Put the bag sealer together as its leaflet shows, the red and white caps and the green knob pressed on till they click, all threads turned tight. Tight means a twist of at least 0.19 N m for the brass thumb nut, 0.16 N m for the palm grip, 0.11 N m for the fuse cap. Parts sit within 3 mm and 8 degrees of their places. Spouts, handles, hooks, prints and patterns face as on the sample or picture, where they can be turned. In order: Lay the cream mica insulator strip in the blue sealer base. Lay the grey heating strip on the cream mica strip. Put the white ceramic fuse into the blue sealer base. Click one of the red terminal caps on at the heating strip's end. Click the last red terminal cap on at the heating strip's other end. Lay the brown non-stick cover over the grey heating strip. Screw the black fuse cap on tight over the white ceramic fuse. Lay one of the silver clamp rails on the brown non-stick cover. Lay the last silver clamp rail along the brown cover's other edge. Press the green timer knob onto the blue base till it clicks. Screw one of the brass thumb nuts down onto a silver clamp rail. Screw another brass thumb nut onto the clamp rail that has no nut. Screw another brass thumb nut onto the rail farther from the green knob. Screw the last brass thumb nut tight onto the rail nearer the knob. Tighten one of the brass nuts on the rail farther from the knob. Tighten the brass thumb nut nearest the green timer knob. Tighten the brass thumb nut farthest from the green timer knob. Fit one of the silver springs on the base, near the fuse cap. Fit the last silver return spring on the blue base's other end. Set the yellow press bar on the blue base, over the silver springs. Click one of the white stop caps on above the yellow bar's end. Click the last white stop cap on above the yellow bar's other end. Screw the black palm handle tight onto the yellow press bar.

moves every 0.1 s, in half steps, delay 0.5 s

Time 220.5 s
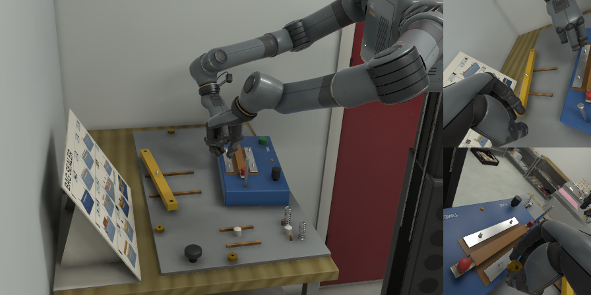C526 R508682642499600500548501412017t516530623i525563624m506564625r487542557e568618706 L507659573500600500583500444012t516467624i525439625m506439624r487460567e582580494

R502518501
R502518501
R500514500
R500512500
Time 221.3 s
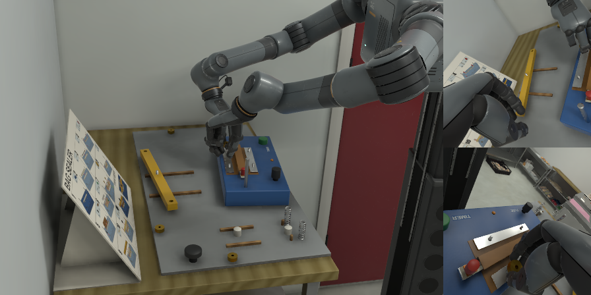C526 R510685642500600500556500417017t516530623i525563624m506564625r487542557e567619705 L507659573500600500583500444012t516467624i525439625m506439624r487460567e582580494

hold
hold
R501502498500504500500t501509497i500496499m500495498
R503504499500514500500
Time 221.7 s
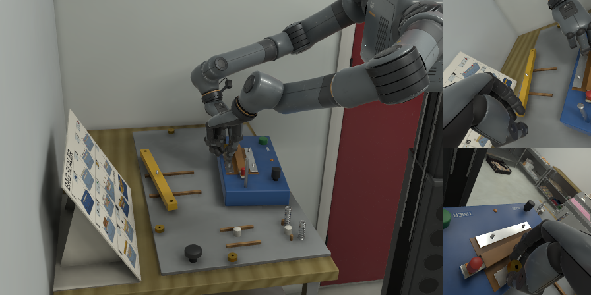C526 R511688642500600500556500417017t516530623i525563624m506564625r487542557e568619704 L507659573500600500583500444012t516467624i525439625m506439624r487460567e582580494

R503504499501548503500
R503502499502586501500t501511497i500495499m500495498e563512555
R503502499500602500500t502513497m500495498
R503504499499606502500t502514497m500494498
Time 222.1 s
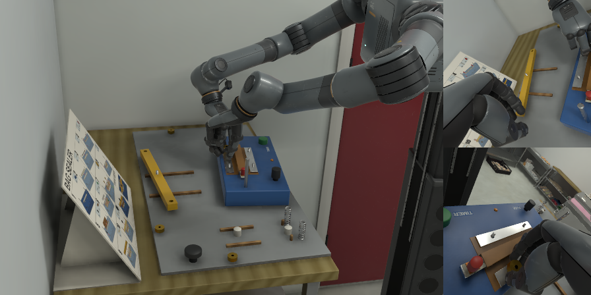C526 R510688642500600500556500417016t517530624i525563624m506563624r486543557e567620704 L507659573500600500583500444012t516467624i525439625m506439624r487460567e582580494

R501502498499606502500
R501502498497606501500e589552498
R499504497497606501500t502513496i500494498
R500502496499606502500
